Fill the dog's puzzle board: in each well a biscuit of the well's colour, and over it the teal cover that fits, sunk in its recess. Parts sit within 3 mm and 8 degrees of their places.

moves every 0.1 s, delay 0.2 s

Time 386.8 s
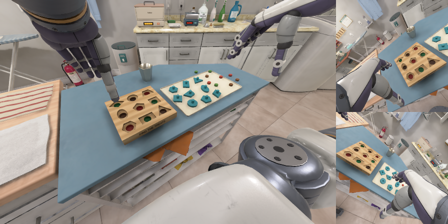C548 R550527321500600500447500585096t515488623i521606624m504606625r487607622l472604602e622530276 L462531305500600500553500415096t515512623i521394624m504394625r487393622l472396602e403485240

hold
B500495506
B500484521
B500469540
B499458553
B497455557
B496460551
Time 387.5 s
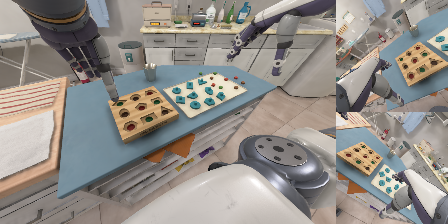C548 R550526321501600500447500585096t515488623i521606624m504606625r487607622l472604602e623530273 L462531305501600500553500415096t515512623i521394624m504394625r487393622l472396602e402485242

B497475536
B499491516
hold
hold
hold
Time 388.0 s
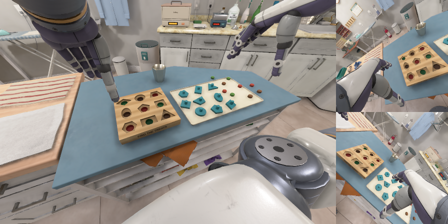C548 R549527321500600500447500585096t515488623i521606624m504606625r487607622l472604602e622530276 L462531305500600500553500415096t515512623i521394624m504394625r487393622l472396602e402485240

hold
hold
hold
hold
hold
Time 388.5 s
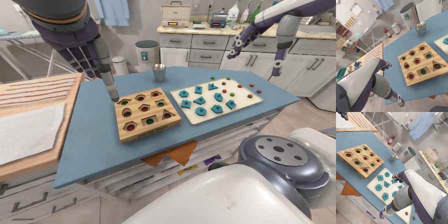C548 R549527321500600500447500585096t515488623i521606624m504606625r487607622l472604602e622530276 L462531305500600500553500415096t515512623i521394624m504394625r487393622l472396602e402485240

hold
hold
hold
Ri499500500m500491500r500498500
Ri497500500m500470494r500475500l501490505
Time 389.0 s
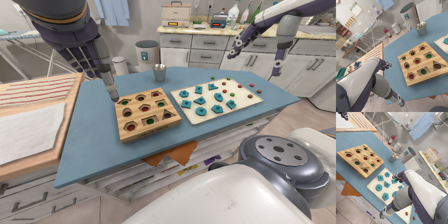C548 R550527321500600500447500585096t515488623i521606624m504606625r487607622l472604602e622530276 L462531305500600500553500415096t515512623i521394624m504394625r487393622l472396602e403485240

Ri495500500m501447474r501445484l504460505
Ri495500500m502449453r502440459l507438484
Rm502469457r502461446l506447457
Rr502487461l503475456
Rm501499492l500497472
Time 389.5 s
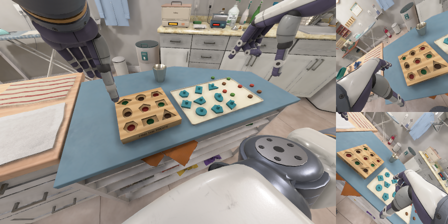C548 R550527321500600500447500585073t515488623i516605624m505548590r489545594l477551599e622530276 L462531305500600500553500415096t515512623i521394624m504394625r487393622l472396602e403485240

Rr500500496l500500493
Rm500500499l501500498
Rr500500499l501500498
hold
hold
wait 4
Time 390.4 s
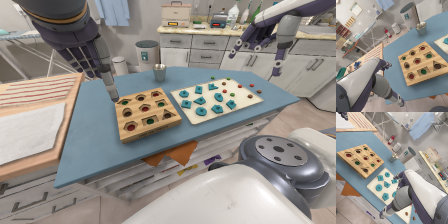C548 R550527321500600500447500585072t515488623i515605624m506544574r490540566l479539560e622530276 L462531305500600500553500415096t515512623i521394624m504394625r487393622l472396602e403485240

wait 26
R504505506500501500500t500508502i500486502 L492500499
R509511513500502500500t500512502i500483502 L481500499
R516521523500504500500t500511501i500485501 L465500498
R521528531500506500500t500511500i500489500e505516486 L454500497
R525533537500508500500t500509500i500489500 L445501496
R527534538500508499500t500510500i500489500 L442500496
R528534538501508499500t500510500i500489500 L442500496e468520470
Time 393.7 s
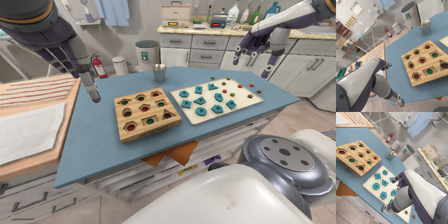C548 R555534328500600500451500587049t515501625i515587626m506544574r490540566l479539560e623536274 L450531304500600500553500415096t515512623i521394624m504394625r487393622l472396602e394489235

R528535539501508499500t500509500i500495500 L443500497e472519470
R529535540501508500500t500509500i500496500 L443500497
R529535539501508500500t500499500 L443500496
R528534539501508500500t500506499i501489498m500500499r500500499l500501499 L443500496
R528535539500508499500t500504500i500499500m499500500r499500500 L442500496
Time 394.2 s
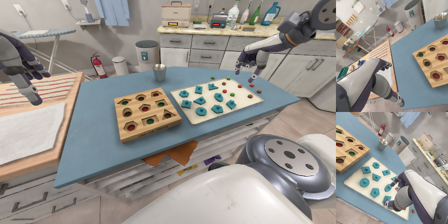C548 R569551347500600499463500593029t515515625i515574626m506544574r490540566l479539560e625539268 L422531303500600500553500415096t515512623i521394624m504394625r487393622l472396602e378499221

R527535539500507499500t501511498i501491498m500500499r500500499 L444500497
R528536540501508499500t500502500i499505501m500500501r500500501 L447500497e489516479
R528536540501508500500 L459500498
R528536539501508500500i499506501 L472500498
R527538538501507500500e497504521 L486500499
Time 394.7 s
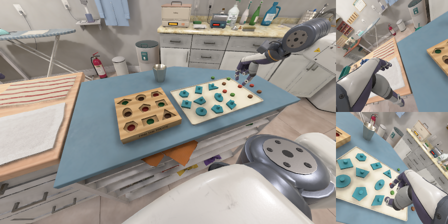C548 R582568366500600499475501597017t516523624i516567625m506543574r490540565l479540559e625539271 L394531301501600500553499415096t515512623i521394624m504394625r487393622l472396602e370510210

R526540536501507499500e497507521
R523543532500506499500
R519543527500506499500
R512537518
R507527510501502500500
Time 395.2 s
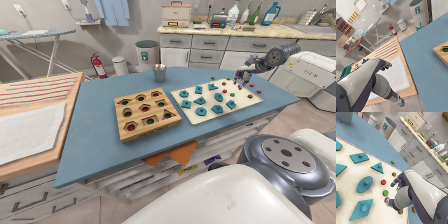C548 R595587384500600499487500599022t515521624i515572626m506544575r490540566l479540559e623541281 L386531301500600500553500415096t515512623i521394624m504394625r487393622l472396602e368512207

R502514503
hold
R500500500
hold
hold
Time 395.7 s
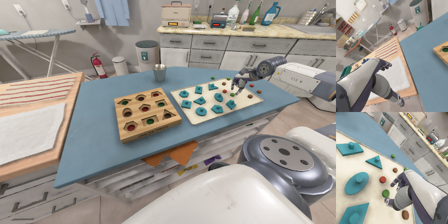C548 R598599389500600500490500600022t515521624i515572626m506544575r490540566l479540559e622541285 L386531301500600500553500415096t515512623i521394624m504394625r487393622l472396602e368512208

R500506500
R499511500t500506500i500494500
R499516499
R500514500i500494500
R500510500t500505500i500494500
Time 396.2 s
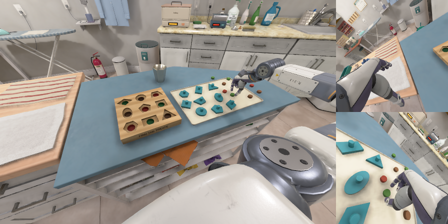C548 R598601389500600500490500600019t515523624i515570626m506544575r490540566l479540559e622541286 L386531301500600500553500415096t515512623i521394624m504394625r487393622l472396602e368512208

Ri500494500
Rt499500500i500496500
Rt500504499i501495498m500500499r500500499
Rt500509498i501491497m500500497r500500497l500500498
Rt501512497i501491497
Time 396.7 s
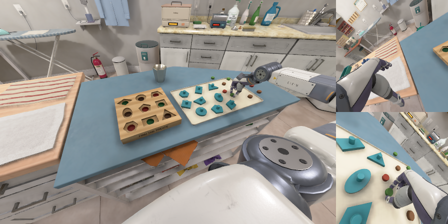C548 R598604389500600500490500600013t515526625i515564626m506544575r490540566l479540559e622541286 L386531301500600500553500415096t515512623i521394624m504394625r487393622l472396602e368512208

Rt501512497i501490497m500500497r500500497l501500497
R500495500m500500497r500500497
R500487500m500500497r500500497l501501498
R494475499500499500500m500500497r500500497l500500498e501502497
R483464496500496500500e501503497
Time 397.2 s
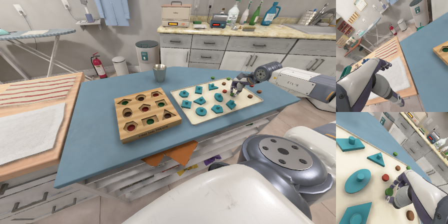C548 R598603389500600500490500600011t515528624i515563625m506544570r490540562l479540556e622541286 L386531301500600500553500415096t515512623i521394624m504394625r487393622l472396602e368512208

R468462492501492500500m500500497r500501497l500500498
R456471488501488500500
R447483486500486500500
R442491486500485501500m500500497r500501498l500501498
R441496486500485501500
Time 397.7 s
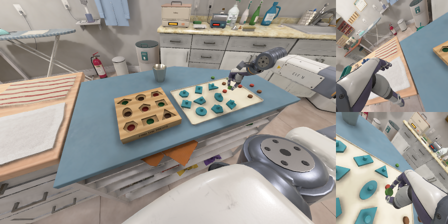C548 R585588385500600501479499598011t515528624i515563625m506544566r490541558l479540553e622541285 L386531301500600500553500415096t515512623i521394624m504394625r487393622l472396602e368512208

R441499486500485501500
R441500485500485501500m500501498r499501499l500501499e494506519
R442501485500485501500e493508521
R441500485501485501500e491509524
R442500486501485500500
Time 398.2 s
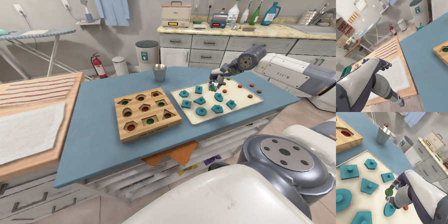C548 R556587378499600501455498589011t515528624i515563625m506545563r490542556l478542551e620542291 L386531301500600500553500415096t515512623i521394624m504394625r487393622l472396602e368512208

R442500486500485501500
R442500486500485501500
R442500486500485501500
R442500485501485501500
R442501485501485501500
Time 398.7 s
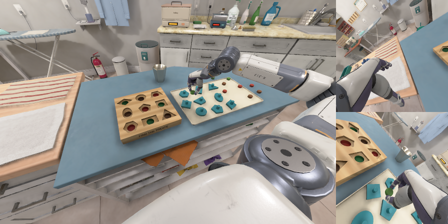C548 R527587372498600502434497575011t515528624i515563625m507545562r490542556l478542551e614547305 L386531301500600500553500415096t515512623i521394624m504394625r487393622l472396602e368512208

R442502485501485501500
R442505486500485501500
R444509486500485500500
R453512489501488500500e469508527
R469515492501492500500
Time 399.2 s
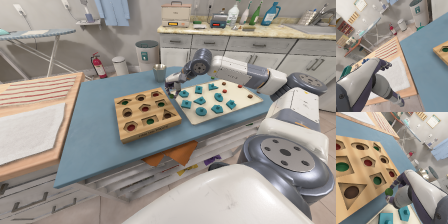C548 R499588365496600502417496555011t515528624i515563625m507545562r490542556l478542551e600552323 L386531301500600500553500415096t515512623i521394624m504394625r487393622l472396602e368512208

R485512496500496501500
R495507498
hold
hold
hold
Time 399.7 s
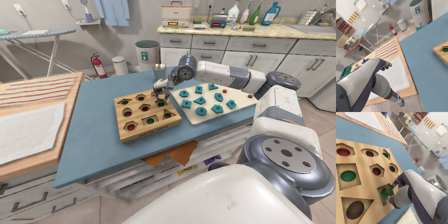C548 R487593362496600502411496546011t515528624i515563625m507545562r490542556l478542551e591555331 L386531301500600500553500415096t515512623i521394624m504394625r487393622l472396602e368512208

R500506499
R500512499t501508498i501493498r500501500
R501513499t500503499i500498499
R501508500t500499500i500501500r500499500
Rt500497500i500503500r500499500
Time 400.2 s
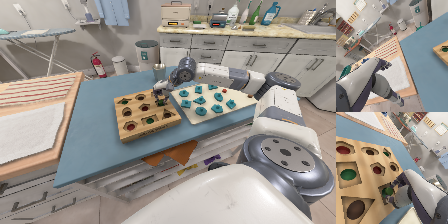C548 R487596362496600502412495546011t515528624i515564625m507545562r490542556l478542551e591556331 L386531301500600500553500415096t515512623i521394624m504394625r487393622l472396602e368512208

Rt500495500i500504500
R500497500t500494500i500506500m500499505r500499504l500498504
R500495500t500494500i500504500m500499506l500499503
R499495500t500498500m500500506r500499507l501498506
Rt500501500m500500506l501500503
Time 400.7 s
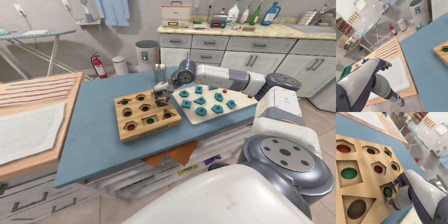C548 R488596362496600502412495546020t515522624i515570625m507544565r490541558l478541553e591556331 L386531301500600500553500415096t515512623i521394624m504394625r487393622l472396602e368512208

R500499500m500500502r500500504l500500503
Rm500500502r500500502l500500502
Rm500500502r500500502
hold
R500499500501500501500m500500502l501500501
R498497501504500507500m500500502r500500501
R496495503507500513500l500499501
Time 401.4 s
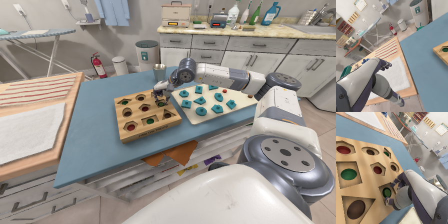C548 R488596362496600502412495546020t515522624i515571625m507544572r490540565l478540558e591556331 L386531301500600500553500415096t515512623i521394624m504394625r487393622l472396602e368512208

R493498505509500517500l500499501
R491502506509500517500
R492505505506500512500
R495504503503500506500
R498504502
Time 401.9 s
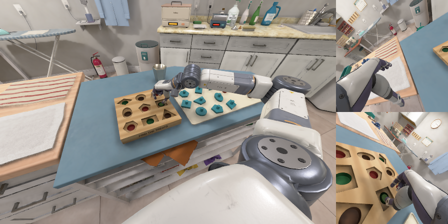C548 R484594364476596513415473545020t515522624i515571625m507544574r490540566l478539560e596557327 L386531301500600500553500415096t515512623i521394624m504394625r487393622l472396602e368512208

R499505500
R500504498
R500503497
R500502498
R500501499
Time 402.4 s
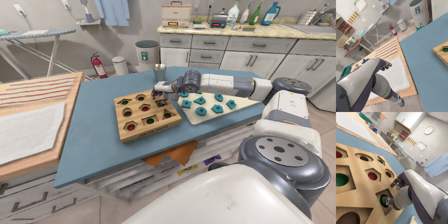C548 R483596365471594515416467544018t515524624i515571625m507544574r490540566l479539560e597557326 L386531301500600500553500415096t515512623i521394624m504394625r487393622l472396602e368512208

R500498499t500497501
R502493500
R506487504t500497501
R510485508t501500500
R509489507t500501500
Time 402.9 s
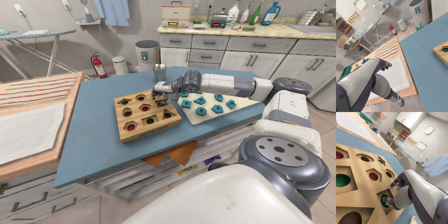C548 R483595364471595515416468544020t515522625i515571625m507544574r490540566l479539560e597557326 L386531301500600500553500415096t515512623i521394624m504394625r487393622l472396602e368512208

hold
hold
hold
R501493501
R506487502499502500500t500498500i500502500
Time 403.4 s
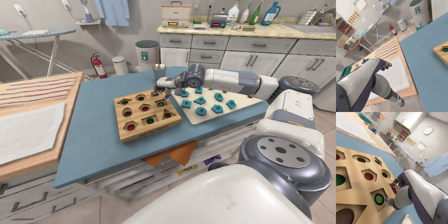C548 R486591366471595515416467544020t515523625i515571625m507544574r490540566l479539560e599555324 L386531301500600500553500415096t515512623i521394624m504394625r487393622l472396602e368512208

R524487508498506499500
R542494513497511497500i500501500
R555498517496514497500
R558500518495515497500
R558500518495515497500
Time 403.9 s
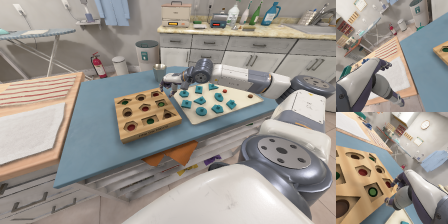C548 R497587369475596515420471553022t515521625i515573625m507544574r490540566l479539560e604553320 L386531301500600500553500415096t515512623i521394624m504394625r487393622l472396602e369512208

R557500518496515496500
R557500518496515496500
R557500519495516496500
R557500519495515496500
R558500519496515496500
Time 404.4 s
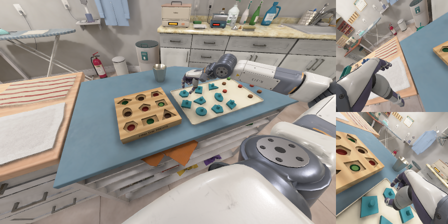C548 R526587378484598513436479574022t515521625i515573625m507544574r490540566l479539560e614546305 L386531301500600500553500415096t515512623i521394624m504394625r487393622l472396602e368512208

R557500518496515497500e508496483
R558500519496516497500
R557500519495515497500
R558501519495515496500
R557502519495515496500
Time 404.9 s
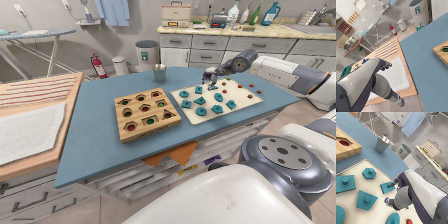C548 R554588387491599509456488589022t515521625i515573625m507544574r490540566l479539560e619543296 L386531301500600500553500415096t515512623i521394624m504394625r487393622l472396602e368512208

R556506518496515496500
R555514518496514496500
R549520516497513497500
R533523511498509498500
R517521506499505498500
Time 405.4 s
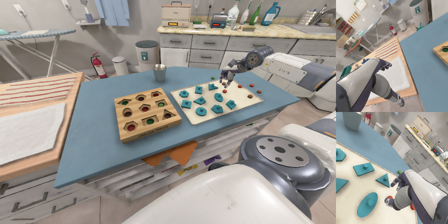C548 R583591395498600501479498598022t515521625i515573625m507544574r490540566l479539560e619541294 L386531301500600500553500415096t515512623i521394624m504394625r487393622l472396602e368512208

R505514501
R501505500
hold
hold
hold
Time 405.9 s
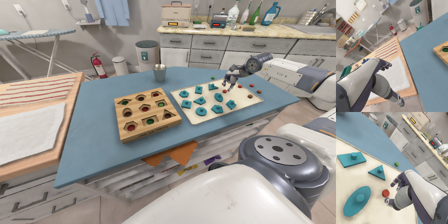C548 R589598397500600500485500599022t515521625i515573625m507544574r490540566l479539560e619541295 L386531301500600500553500415096t515512623i521394624m504394625r487393622l472396602e368512208

R500506500
R500512500t500507500i500495500e500504501
R500516500
R500514501i500495500
R500510500t500506500i500495500
Rt500505500i500495500
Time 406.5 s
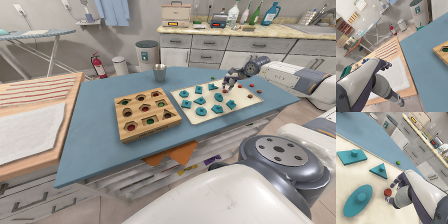C548 R589602397500600500485500599015t515526625i515569625m507544574r490540566l479539560e619542296 L386531301500600500553500415096t515512623i521394624m504394625r487393622l472396602e368512208

Rt500502500i500497500
Rt501504499i501495499r500500499l500500499
Rt501508497i501491497m500500497r500500497l501500498
Rt501510497i501490497l501500497
Rt501512497i501489497m500500497r500500497
R500494500m500500497r500500497l501501497
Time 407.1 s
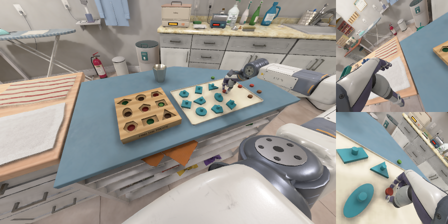C548 R589604397500600500485500599011t515529625i515566626m507544574r490540565l479539559e619542296 L386531301500600500553500415096t515512623i521394624m504394625r487393622l472396602e368512208

R500485500m500500497r500500497
R493474498500499501500t501511497m500500497r500500497l501500498
R482464493500497501500m500500497r500500497l500500498
R467463488500495500500
R454472483500494500500m500500497r500501497l500500498
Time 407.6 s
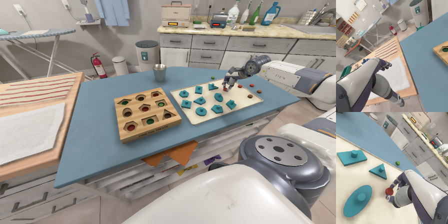C548 R589599397500600500485500599010t515530624i515565625m507544569r490540561l479540555e619542295 L386531301500600500553500415096t515512623i521394624m504394625r487393622l472396602e368512208

R446484480500492500500
R442492478500491500500t500510497m500500497l500501498
R442496478500491501500e496508511
R442499478501492501500m500501498r500501499
R442500479501492501500
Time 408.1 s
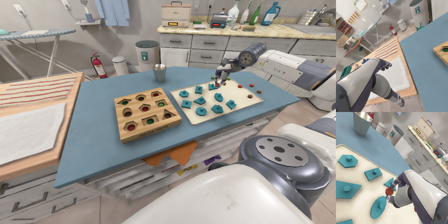C548 R567587389500600501474499597010t515530624i515565625m507544565r490541557l479540552e619541296 L386531301500600500553500415096t515512623i521394624m504394625r487393622l472396602e368512208

R442501478500491500500r499501499l500501499
R442500479500491500500
R442500479500491500500
R443500479500491501500r500501500
R442500478500491501500
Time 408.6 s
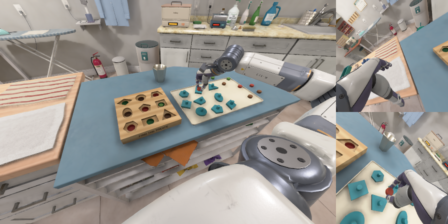C548 R538587379500600502460498592010t515530624i515565625m507545563r490542556l478541551e614546305 L386531301500600500553500415096t515512623i521394624m504394625r487393622l472396602e368512208

R442500478500492501500
R441500478500492501500
R442500478501491501500
R443500478501491500500e461512534
R442501478501491500500
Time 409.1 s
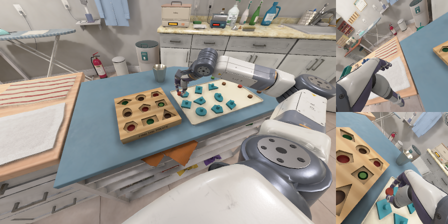C548 R509587368498600502448497585010t515530624i515565625m507545563r490543556l478541551e602553322 L386531301500600500553500415096t515512623i521394624m504394625r487393622l472396602e368512208

R442501479500492501500
R442505479500492501500
R445509479501492500500
R454513482501493500500
R469515488500495501500
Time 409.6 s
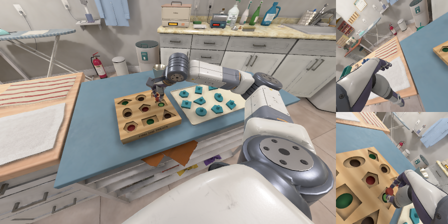C548 R481588358497600503436496577010t515530624i515565625m507545563r490543556l478541551e580560338 L386531301500600500553500415096t515512623i521394624m504394625r487393622l472396602e368512208

R485513494500497501500
R495507498
R499502499500500500500
hold
R500500500
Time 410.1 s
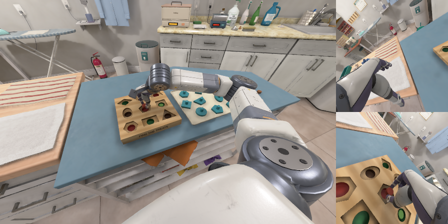C548 R467593353497600503430495571010t515530624i515565625m507545563r490543556l478541551e567564342 L386531301500600500553500415096t515512623i521394624m504394625r487393622l472396602e368512208

R500501500
R501503500
R501507500t500508498i501492498
R500507500t500503499i500497499
R500506500t500499500i500501500
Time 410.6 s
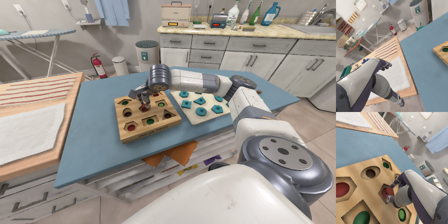C548 R467594352497600503430496572010t515530624i515565625m507545563r490543556l478541551e567564342 L386532301500600500553500415096t515512623i521394624m504394625r487393622l472396602e368512208

Rt500497500i500503500
Rt500496500i500504500
R500497500
R500494500t500497500i500501500m500499503r500499502l500499502
R500494500m500499506r500499504l501498505
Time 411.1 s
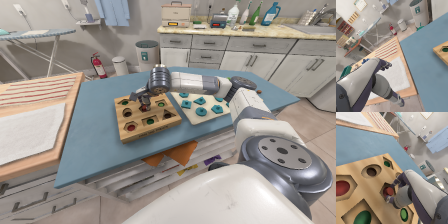C548 R467596352497600503430496572015t514527624i515568625m507545563r490543556l478541551e568565342 L386532301500600500553500415096t515512623i521394624m504394625r487393622l472396602e368512208

Rt501499500r500497505l500499504
Rm499500506r500499506l501499506
Rm499500506
Rr500501503l501499504
R499499500503500503500m500500502r500500502l500500502
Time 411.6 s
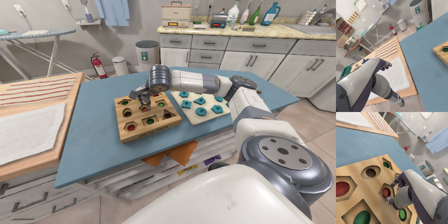C548 R467595352497600503430496572018t515524624i515570625m507544569r490540562l478540555e567564342 L386531301500600500553500415096t515512623i521394624m504394625r487393622l472396602e368512208

R497497501509500508500m500500501r500500502
R495499503513500512500m500500501
R492504505514500514500
R492507504511500512500
R494506503507500507500
